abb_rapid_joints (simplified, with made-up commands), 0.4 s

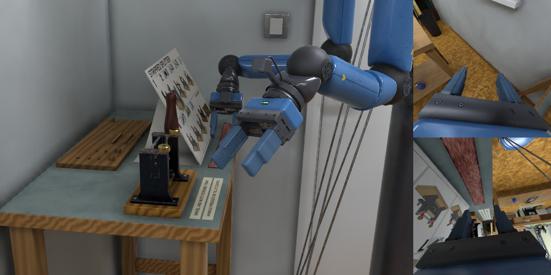R joints 4 -10 98 42 -84 -86, 400 -89 73, 13 66 -74, -98 19 0, 51. L joints 42 -9 119 0 -55 167, 432 532 231, 61 55 -57, 55 -81 -18, 66. Torso joints 845. Base. Camera 510 1243 514, -4 -95 -32, -100 4 1
T_ROB_R: MoveAbsJ [4.0,-9.6,97.8,42.0,-84.0,-86.3], v10, fine, tool0;
T_ROB_R: g_MoveTo 51.3;
T_ROB_L: MoveAbsJ [42.1,-9.1,119.2,0.3,-55.1,166.7], v10, fine, tool0;
T_ROB_L: g_MoveTo 66.0;
Set_torso [845.0];
Set_base [0.0,0.0,0.0];

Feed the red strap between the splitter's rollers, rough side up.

T_ROB_R: MoveAbsJ [3.0,-6.8,87.1,42.5,-77.1,-89.6], v150, fine, tool0;
Set_base [0.0,-0.1,0.0];
